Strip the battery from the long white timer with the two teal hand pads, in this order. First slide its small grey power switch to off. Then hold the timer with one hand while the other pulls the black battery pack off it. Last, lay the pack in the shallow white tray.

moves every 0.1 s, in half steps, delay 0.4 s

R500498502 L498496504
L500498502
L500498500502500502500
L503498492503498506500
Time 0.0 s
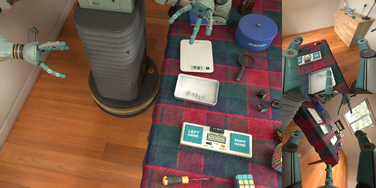C558 R416695415597525505515461409142t500418647i571541647m429541647e327677475 L543671421455536419414458529142t500582647i571459647m429459647e591712493

L505500486507496515500
L510500477508492521500e495508489
L515502471511490527500e492512483
L518506462515488532500e490512477
L520508454519488536500e489512473
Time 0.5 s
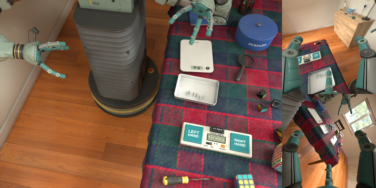C558 R417695415597525505515461409142t500418647i571541647m429541647e327677475 L543672420454537419415456528142t500582647i571459647m429459647e591712493

L521514444522486542500e487512471
R498496504 L522518436526484547500e485514466
L521526428531482551500e483514464
L521532422533480553500e482514460
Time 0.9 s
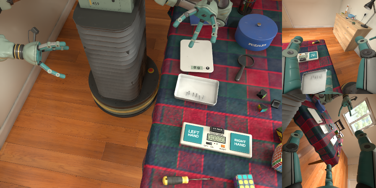C558 R417695415597525505515461409142t500418647i571541647m429541647e327677475 L546673415453535419421441520142t500582647i571459647m429459647e590713491

L518540413537478556500e478512454
L515548407541476556500e476514452
L509556400543474558500e473510445
L506564398547472557500e471508443
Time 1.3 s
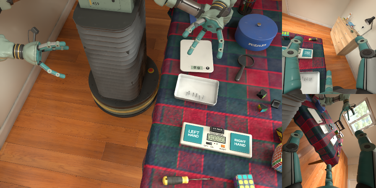C558 R417695415597525505515461409142t500418647i571541647m429541647e327677475 L550676403451535420439420503142t500582647i571459647m429459647e587716486

L500570396549470557500e469506441
L492578395551470555500e468502437
L486582394551468551500e466496434
L482586396554466547500e462494432
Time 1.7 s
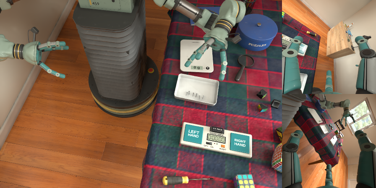C558 R417695415597525505515461409142t500418647i571541647m429541647e327677475 L552685387450537422470408476142t500582647i571459647m429459647e584718478

L480588398554462543500e460488432
L477590403555460539500e460482432
L476588409553458535500e460478434
L480584418550456529500e458474434
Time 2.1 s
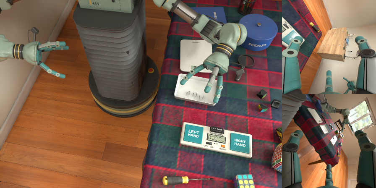C558 R417695415597525505515461409142t500418647i571541647m429541647e327677475 L552699369450544425505416447142t500582647i571459647m429459647e579718468

L485580424548454525500e458470436
L492572431544452518500e458464438
L502564438541450514500e459458440
L511554445535448509500e459458444
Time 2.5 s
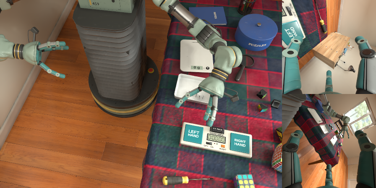C558 R416695415597525505515461409142t500418647i571541647m429541647e327677475 L548714353455556430537440429142t500582647i571459647m429459647e573715457

L521544452532446505500e461452448
L532534457526446502500e462452454
L540520464522448500500e464446456
L549508469516448498500e464450460
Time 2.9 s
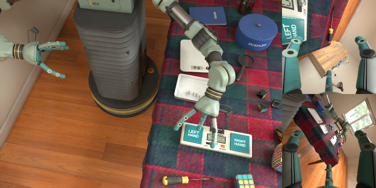C558 R416695415597525505515461409142t500418647i571541647m429541647e327677475 L548728341466569436562465430142t500582647i571459647m429459647e567710447

L555498475513450495500e465450465
L558488481509450493500e467454467
L562480486505454492500e471454471
L561474490501456492500e474456473
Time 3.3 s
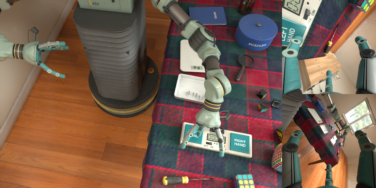C558 R416695415597525505515461409142t500418647i571541647m429541647e327676475 L554734334484578439582476447142t500582647i571459647m429459647e561702440

L561470494499462492500e476462478
L557468497499466492500e474466479
L550468499497470494500e478468482
L542468500497474494500
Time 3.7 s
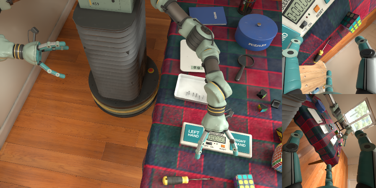C558 R416695415597525505515461409142t500418647i571541647m429541647e327676475 L565733330503581442592475471142t500582647i571459647m429459647e557694435

L534472503496478496500
L524478504496484496500
L516484505
hold
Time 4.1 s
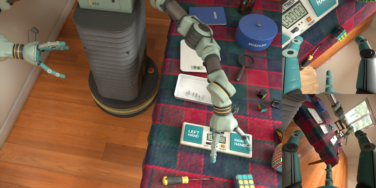C558 R416695415597525505515461409142t500418647i571541647m429541647e327677475 L575728329518580443595471489142t500582647i571459647m429459647e555688433

hold
hold
hold
hold
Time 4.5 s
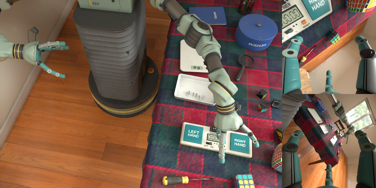C558 R416695415597525505515461409142t500418647i571541647m429541647e327676475 L579725329524579443595469498142t500582647i571459647m429459647e554685432

hold
L495494508
hold
L497494510
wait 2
L498496504
hold
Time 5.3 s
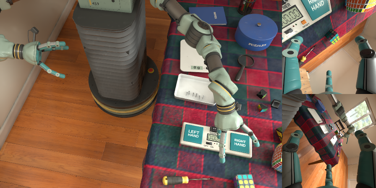C558 R416695415597525505515461409142t500418647i571541647m429541647e327676475 L579725329524579443595469498142t500582647i571459647m429459647e555685432

hold
L498508504
L497524506
L496550504500498500500
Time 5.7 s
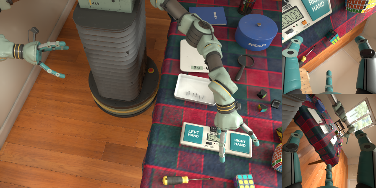C558 R416695415597525505515461409142t500418647i571541647m429541647e327676475 L579725329524579443595469498142t500582647i571459647m429459647e555685433

L496568504
L496574504
L496566504
L491548505
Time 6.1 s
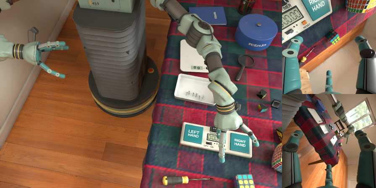C558 R416695415597525505515461409142t500418647i571541647m429541647e327676475 L579726329524579444595469498142t500582647i571459647m429459647e555686433

L487530507
L481516508
L479504510
L477498510
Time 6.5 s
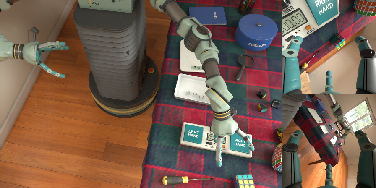C558 R416695415597525505515461409142t500418647i571541647m429541647e327676475 L579738329525579444595469499142t500582647i571459647m429459647e554692433

L477496510
hold
hold
L495496506i501498499
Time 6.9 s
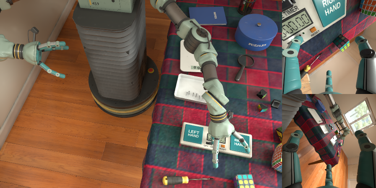C558 R417695415597525505515461409142t500418647i571541647m429541647e327676475 L577743330525579444595469499142t500582647i571460647m429459647e555695433

hold
Li501497499
hold
L498490504i502496499
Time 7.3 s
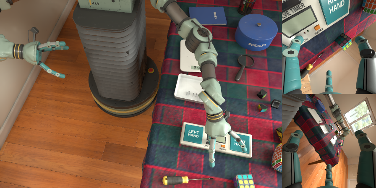C558 R416695415597525505515461409142t500418647i571541647m429541647e327676475 L574743330525579444595469499142t500582647i571460647m429459647e556695434

L498474504
L495460508502494502500t500496500i498500499m503502500
L486456517507484509500t500493502i490505503m509505503
L475466528513474515500t500482504i476514506m523513506
L469482535516466520500t500471504i462523504m538522504
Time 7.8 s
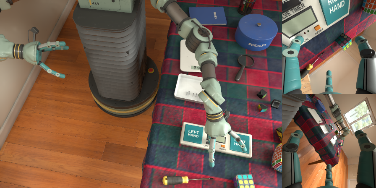C558 R416695415597525505515461409142t500418647i571541647m429541647e327676475 L574743330525579444595469499142t500582647i570460647m429459647e556695435

L464498537518464522500t500503499i503499499m497498499
L464506539518462522500t500499499i498502499m502501499
L464508539518462524500t500518495i524486494m477486494
L464508539518462524500t500509497i514492495
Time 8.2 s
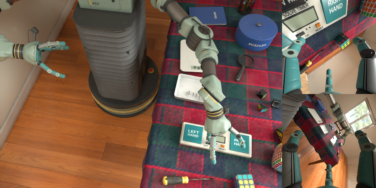C558 R416695415597525505515461409142t500418647i571541647m429541647e327676475 L573737332526581448596473505130t500574649i562463649m437464649e556691434

L464508541518462524500m487493496
L464510541518464522500t500505499
L464508541518462522500t500502500
L464510539518462522500t500500499
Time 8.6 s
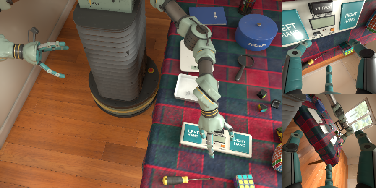C558 R416695415597525505515461409142t500418647i571541647m429541647e327676475 L567738338524589462596484523112t500568649i554469650m446469651e553689432

L464508539518462522500t500499500
L466510541518462524500
L464512541516464524500
L466518541516464524500
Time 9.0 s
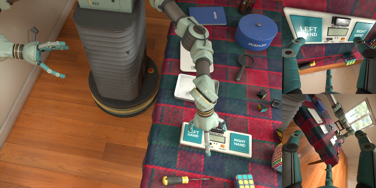C558 R416695415597525505515461409142t500418647i571541647m429541647e327676475 L561740345519595476590493542138t500578647i566462646m434462647e551688430

L470526537516468520500
L479534528513476515500
L486534517507486509500
L493524509
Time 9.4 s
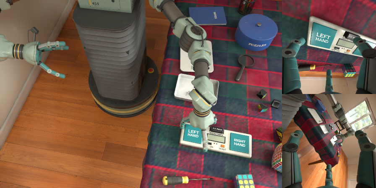C558 R416695415597525505515461409142t500418647i571541647m429541647e327676475 L555742351510599488579499561137t500577647i566462646m433462647e548687429

hold
hold
hold
hold
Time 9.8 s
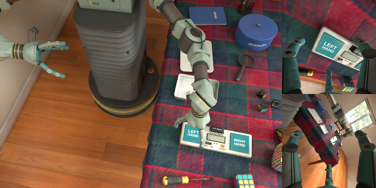C558 R416695415597525505515461409142t500418647i571541647m429541647e327676475 L551748355501600496569502572137t500577647i566462646m433462647e547690429

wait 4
L500496504
hold
hold
hold
Rt500507500i494497500m506497500 L500510502498500500500
Rt500512500i490494500m510494500 L498522502
Rt500511500i490494500m510494500 L498536502498500500500
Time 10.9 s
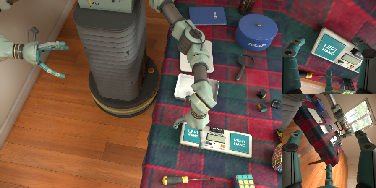C558 R416695415597525505515461409142t500418647i571541647m429541647e327676475 L550750356501600497568502573137t500577647i566462646m433462647e547691429

Rt500509499i491495499m509495499 L498540502498500500500
Rt500506500i491495500m509495500 L498540504
Rt500505500i490495500m510495500 L500534504
Rt500505500i491495500m509495500 L499522506
Rt500507500i496498500m504498500 L500508504
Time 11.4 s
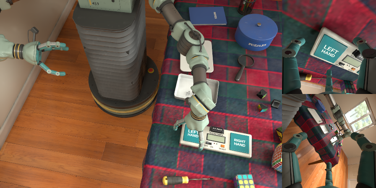C558 R416695415597525505515461409124t500430647i561535647m439535647e327676475 L550754355501600496568502573137t500577647i566462646m433462647e547693429

Rt500508500i497498500m503498500
Rt500499500i496497500m504497500 Lt500496500i496502500m504502500
Rt500508500i482489498m518489498 Lt500488500i489506500m510506500
Rt500502500i500499500m500499500 Lt500488500i489506500m510506500
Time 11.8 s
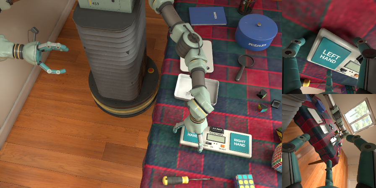C558 R416695415597525505515461409103t500437647i550529647m450529647e327676475 L550760355501600495568503573137t500577647i566462646m433462647e546696429

Rt500508500i495497500m505497500 Lt500491500i490506500m510505500
Rt500500499i509505501m491505501 Lt500504500i489506500m499499500
Lt500507500i489506500
Rt500498500 Li489506500
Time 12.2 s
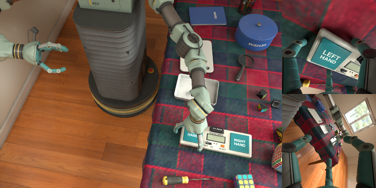C558 R416695415597525505515461409084t500443647i541523646m459523646e327676475 L550760355501600495568503573123t500570647i560465647m440465647e545696429

Lt500488501i488507500m516510501
Lt500473501i475515496m532519499
Lt500463499i466520490m544526493
Lt500467499i467519490
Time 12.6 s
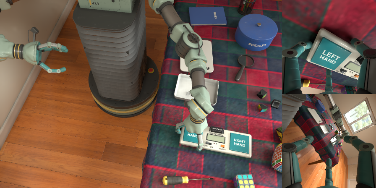C558 R416695415597525505515461409092t500445646i547527647m453527647e327676475 L550760355501600495568503573116t500573647i548472646m440465647e545696429

Lm540526493
Li467519490
Lm539527493
hold
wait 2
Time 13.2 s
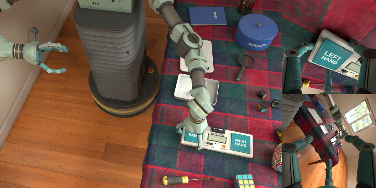C558 R416695415597525505515461409094t500445647i548527647m452527647e327676475 L550760355501600496568502573104t500567647i543475647m446466647e545696429

hold
R500496504
R499496506
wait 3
R504496498496496504500t500505500i497499500m503499500 L498480504i467518490m539528493
R511496495493494507500t500513500i491495500m509495500 L495460506
R519494490489488513500 L485432513498504500500
R525494486486484517500t500511500i490494500m510494500 L471416525496508498500
R528492485484482519500t500512500i490494500m510494500 L446416543496516496500
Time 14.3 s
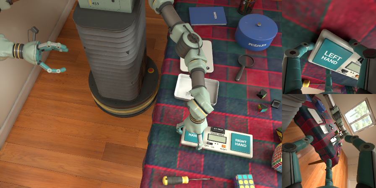C558 R416694415597525505515461409094t500445647i548527647m452527647e326676475 L550760355501600496568502573104t500567647i543475647m446466647e545696429

R530492485484482519500t500512500i489494500m511494500 L428430559497522494500
R528492485484482519500t500512500i489494500m511494500 L411444572497530494500
R530492485484482521500t500506499i494497499m506497499 L402454577495536493500
R530494483482480520500t500504500i494497499m506497499 L402462577493542493500
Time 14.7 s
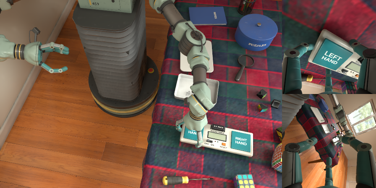C558 R419694414595531509522457412073t500457647i540523647m460523647e330674471 L549752356501600495569503572104t500567647i542475646m445466647e550693430

R532492483482480522500t500504499i494496498m506496498 L409472572493546491500
R532494483482480522500t500500501i499499500m501499500 L420480565493546491500
R532492483482480522500t500504499i495497499m505497499 L424486557493548491500
R532494483482480520500t500499501i500500501m500500501 L428488555493548491500
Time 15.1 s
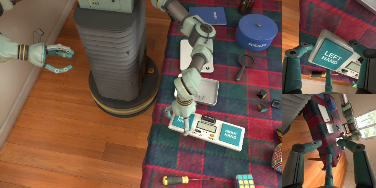C558 R424694411589542515536453420046t500471647i528516647m472516647e337668464 L536742366503600492579503561104t500567647i542475646m445466647e560691436

R532492483482480520500t500499500 L429488553493548491500
R532492485482480520500 L431490554491548491500
R532492485482480522500t500499500 L431490554491548493500i467517491m539529493
R532494485482480522500 L432490556491548493500
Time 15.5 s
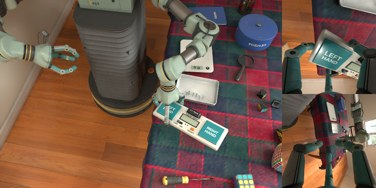C558 R429694408581555520551450430039t500473647i524514646m476514646e347662458 L522739377504599487592501538104t500567647i542475646m445466647e563690439

R532492483482480522500 L433490554491548493500
R532494483482480520500 L433490554491548491500
R532492485482480520500 L431490554491548491500
R532494485482480520500 L431490554491548491500
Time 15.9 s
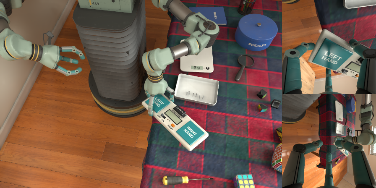C558 R434693404571566523565451442039t500472647i524514647m476514647e358656453 L510738385504598482599498511104t500567647i542475646m445466647e563690439

R532494485480480522500 L431490554491548491500
R532494485480480522500 L433490554491546491500
R534494485482480520500 L433490554491546493500
R531496487482482520500 L433490554491546493500
